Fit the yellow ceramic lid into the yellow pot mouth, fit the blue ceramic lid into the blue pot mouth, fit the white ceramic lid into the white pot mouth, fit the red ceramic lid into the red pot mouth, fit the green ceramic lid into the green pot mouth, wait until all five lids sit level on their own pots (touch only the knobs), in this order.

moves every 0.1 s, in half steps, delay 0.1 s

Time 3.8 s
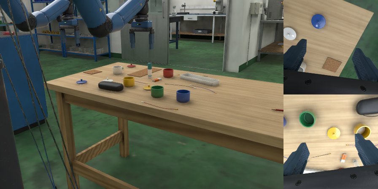C518 R501551603500600500412500547094e460516539 L396550666500600500412500548094e362513597

hold
R500504500 L500504500
R500514500e500514500 L500514500e500514500
R499526499e500530500 L499526499e500530500
R499538499e500540500 L499538499e500540500
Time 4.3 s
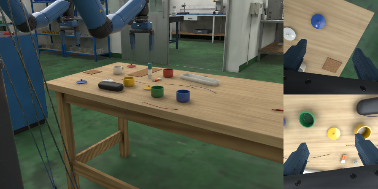C518 R501553603500600500412500547094e460517539 L396552666500600500412500548094e362514597

R500548500e499542499 L500548500e499542499
R500552500e499542499 L500552500e499542499
R500544500e499542499 L500544500e500542500
R500538500e500542500 L500538500e500540500
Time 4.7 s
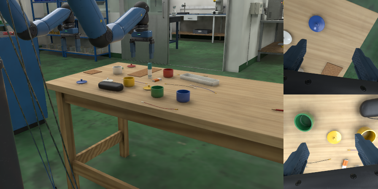C518 R501564603500600500412500547094e459527539 L396563666500600500412500548094e362524597

R500538500e500540500 L500536500e500540500
R500538500e500540500 L501538499e500540500
R500540500e500540500 L501542499e500540500
R500540500e500540500 L500540500e500540500
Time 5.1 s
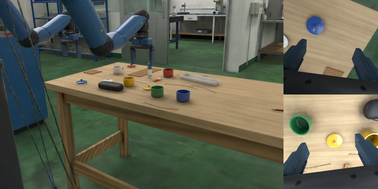C518 R501572603500600500412500547094e459536539 L396572666500600500412500548094e362533597

R500540500e500540500 L500538500e500540500
R499536499e500540500 L500536500e500540500
R499536499e500540500 L500536500e500540500
R500536500e501540501 L500534500e500540500
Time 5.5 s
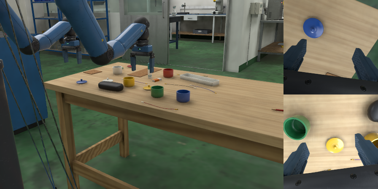C518 R501581603500600500412500547094e459544539 L396580666500600500412500548094e362542597

R500528500e503538503 L499528499e501538501
R500512500e501522501 L500514500e501524501
hold
hold
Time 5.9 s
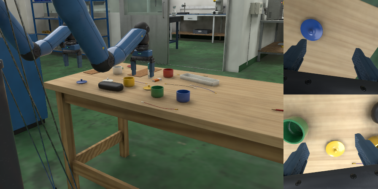C518 R501586603500600500412500547094e460552539 L396585666500600500412500548094e362549597

hold
hold
R503502503500500500460 L496502498
R512506519500502500460 L480500493506498497500
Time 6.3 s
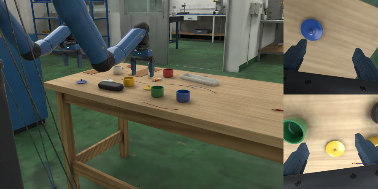C518 R501586604500600500412500547094e460552540 L396585666500600500412500548094e362549597

R521512538500502500460 L461498484513494493500
R526520552500504500460 L439498475516490491500
R527526559500506500460 L422496468519486491500
R526524552501504499470 L412496464516482494500
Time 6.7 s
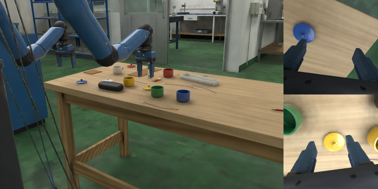C518 R506590612500600499413500550054e463547545 L386585662505599510410500543094e356555590

R520520539501502499500 L411498462512480495500
R510512520501502499500 L415500464506482497500
L421502464503484500500
L435504470499488501500
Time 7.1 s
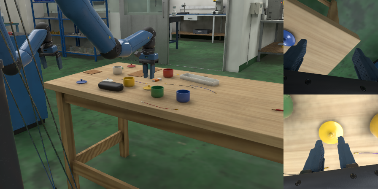C518 R509593619500600500414500552030e467541552 L365584653506598519404500528094e344562572

L453506478496494501500
L476504489
L493502498
hold
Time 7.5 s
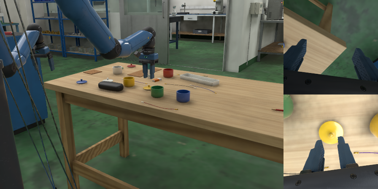C518 R509593619500600500414500551030e467541552 L358585650505598518403501526094e342563569

hold
R500518500
R500536500
R500544500
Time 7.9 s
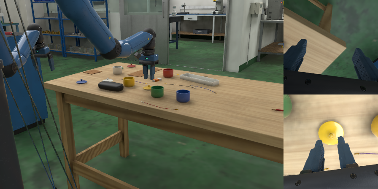C518 R509597619500600500414500551030e467541552 L358585650505598518403500526094e342563569

R500542500
R500532500
R500522500500500500470
R500512500
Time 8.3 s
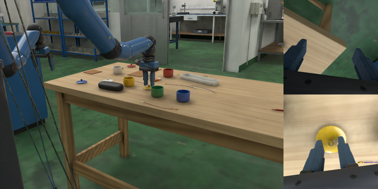C518 R509605619500600500414500551030e467541552 L358585650505598517403500526094e342563569

hold
hold
hold
hold
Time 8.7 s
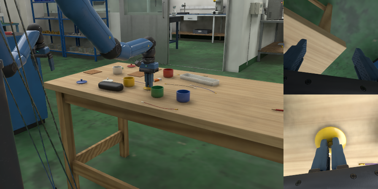C518 R509605619500600500414500551010e467541552 L358585650505598517403500526094e342563569

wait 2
R496474501500498500500
R493444504500496500500
R477426513500494500500 L499498499
R459420524500490500500
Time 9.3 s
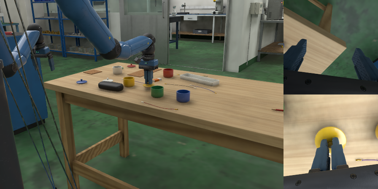C518 R508597620500600500413500550010e465541552 L359585650505598517403500526094e343563569

R440430536500488500500
R426446546499488501500
R419466550499488501500
R420482549500488500500
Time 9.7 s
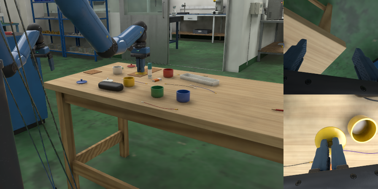C518 R496585627500600500410500543010e462540556 L358585650505598518403500526094e342563569

R435494541501492501500
R453500529501496501500
R475502514
R491500505
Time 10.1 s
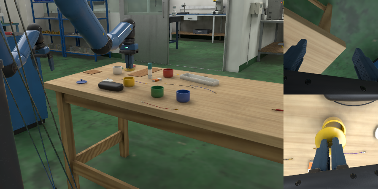C518 R482583636500600500407500537010e456537562 L358585650505598517403500526094e342563569

hold
hold
R500516497
R502534496
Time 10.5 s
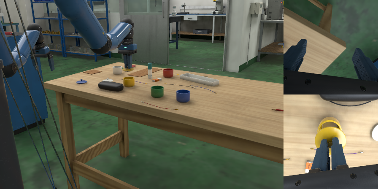C518 R480583637500600500407500537010e455537562 L358585650505598517403500526094e342563569

R502538496
R501534499
R500530500
R500522500
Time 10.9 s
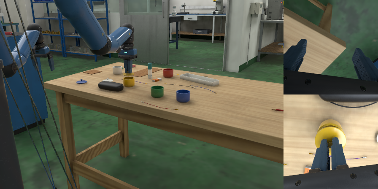C518 R481590636500600500407500537010e455538561 L358585650505598517403500526094e342563569

R500516500
R499510499
R500504500
R500500500
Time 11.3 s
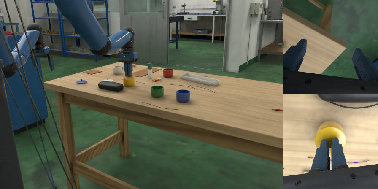C518 R481595636500600500407500537010e455539560 L358585650505598517403500526094e342563569

hold
hold
R500500500500500500520
hold
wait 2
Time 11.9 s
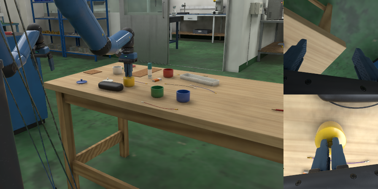C518 R481595636500600500407500537014e455538561 L358585650505598518403500526094e342563569

hold
hold
R494490500
R481474503501498499500
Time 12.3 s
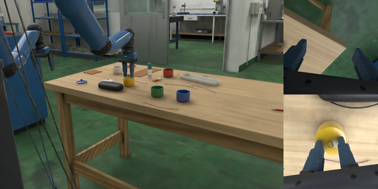C518 R481595636500600500407500537030e455538561 L358585650505598517403500526094e342563569

R458468511504496499500
R430476521507492496500
R408486527509488495500
R401492528509488498500
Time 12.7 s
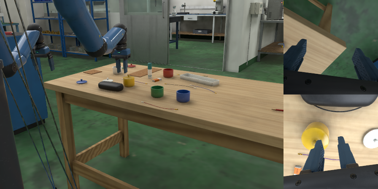C518 R466589640502600505405500531030e447541560 L358585650505598517403500526094e342563569

R402494530510486499500
R402498530510484499500
R401500528509484498500
R401502528511484498500
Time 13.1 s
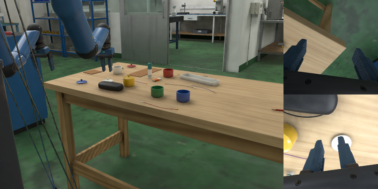C518 R444588647503599512402500520030e438542560 L358585650505598517403500526094e342563569

R401502528511484498500
R401506528510484499500
R404508528510486499500
R408512527510488499500
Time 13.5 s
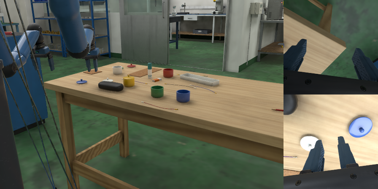C518 R425589652502598520401500510030e431541561 L358585650505598518403500526094e342563569

R421514523508490500500
R440514517507494502500
R463510510
R484504504503498500500
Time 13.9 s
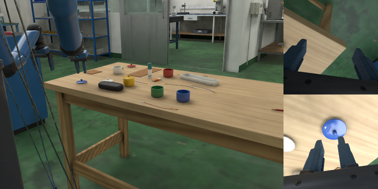C518 R409593657501597525400500504030e422538563 L358585650505598517403500526094e342563569

hold
hold
hold
R500516508
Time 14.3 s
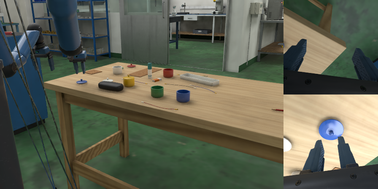C518 R409593657501597526400500503030e422538563 L358585650505598517403500526094e342563569

R498532518
R499540517
R500540511
R500532503
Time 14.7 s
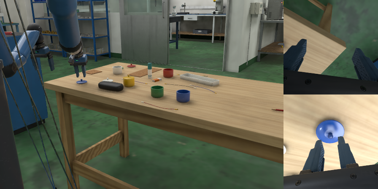C518 R408600660501597526400500503030e422535566 L358585650505598517403500526094e342563569

R500520500501500501470
R499512499
hold
R500500500
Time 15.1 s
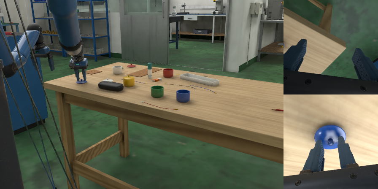C518 R408604660501597526400500504030e422534567 L358585650505598518403500526094e342563569

hold
hold
hold
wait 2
R503474497499502499500
